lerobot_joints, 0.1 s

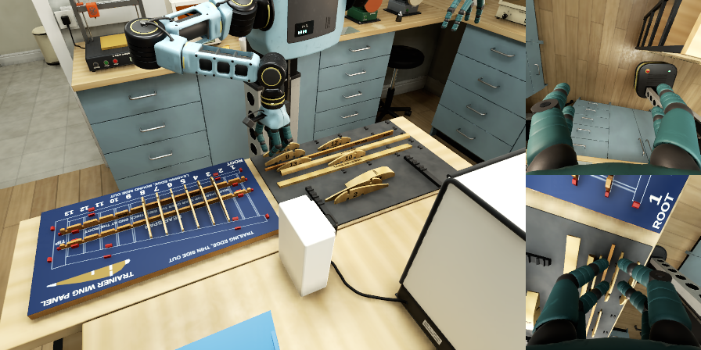R joints 62 88 -76 138 -101 82 44, 321 -295 937, 0 0 -100, -99 -11 0, 11, tips 19 -14 131, 19 13 131, -19 13 131, -19 -13 131. L joints 57 115 -46 112 -73 97 -87, 303 506 1111, 0 0 -100, 0 -100 0, 112, tips 19 66 131, 19 -66 131, -19 -66 131, -19 66 131. Torso joints 731. Base. Camera 931 -715 1482, -64 40 -66, 55 83 -3
{"right_j1.pos": 61.6, "right_j2.pos": 87.7, "right_j3.pos": -75.5, "right_j4.pos": 137.7, "right_j5.pos": -101.3, "right_j6.pos": 81.5, "right_j7.pos": 44.2, "right_grip.pos": 10, "right_thumb_x.pos": 18.6, "right_thumb_y.pos": -13.7, "right_thumb_z.pos": 131.3, "right_index_x.pos": 18.6, "right_index_y.pos": 13.5, "right_index_z.pos": 131.3, "right_middle_x.pos": -18.6, "right_middle_y.pos": 13.4, "right_middle_z.pos": 131.0, "right_ring_x.pos": -18.6, "right_ring_y.pos": -13.4, "right_ring_z.pos": 131.0, "left_j1.pos": 56.5, "left_j2.pos": 114.9, "left_j3.pos": -46.5, "left_j4.pos": 111.5, "left_j5.pos": -72.8, "left_j6.pos": 96.5, "left_j7.pos": -87.2, "left_grip.pos": 100, "left_thumb_x.pos": 18.6, "left_thumb_y.pos": 66.1, "left_thumb_z.pos": 131.0, "left_index_x.pos": 18.6, "left_index_y.pos": -66.2, "left_index_z.pos": 131.0, "left_middle_x.pos": -18.6, "left_middle_y.pos": -66.2, "left_middle_z.pos": 131.0, "left_ring_x.pos": -18.6, "left_ring_y.pos": 66.2, "left_ring_z.pos": 131.0, "t1.pos": 731.4, "forward.pos": 0.0, "left.pos": 0.0, "turn_left.pos": 0.0}

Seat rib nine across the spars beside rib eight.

{"right_j1.pos": 61.8, "right_j2.pos": 79.4, "right_j3.pos": -75.6, "right_j4.pos": 138.9, "right_j5.pos": -103.3, "right_j6.pos": 84.9, "right_j7.pos": 64.2, "right_grip.pos": 10, "right_thumb_x.pos": 18.6, "right_thumb_y.pos": -13.7, "right_thumb_z.pos": 131.3, "right_index_x.pos": 18.6, "right_index_y.pos": 13.4, "right_index_z.pos": 131.4, "right_middle_x.pos": -18.6, "right_middle_y.pos": 13.2, "right_middle_z.pos": 130.9, "right_ring_x.pos": -18.6, "right_ring_y.pos": -13.1, "right_ring_z.pos": 131.0, "left_j1.pos": 56.6, "left_j2.pos": 114.9, "left_j3.pos": -46.5, "left_j4.pos": 111.5, "left_j5.pos": -72.8, "left_j6.pos": 96.5, "left_j7.pos": -87.2, "left_grip.pos": 100, "left_thumb_x.pos": 18.6, "left_thumb_y.pos": 66.1, "left_thumb_z.pos": 131.0, "left_index_x.pos": 18.6, "left_index_y.pos": -66.2, "left_index_z.pos": 131.0, "left_middle_x.pos": -18.6, "left_middle_y.pos": -66.2, "left_middle_z.pos": 131.0, "left_ring_x.pos": -18.6, "left_ring_y.pos": 66.2, "left_ring_z.pos": 131.0, "t1.pos": 731.4, "forward.pos": -0.2, "left.pos": -0.2, "turn_left.pos": 0.0}
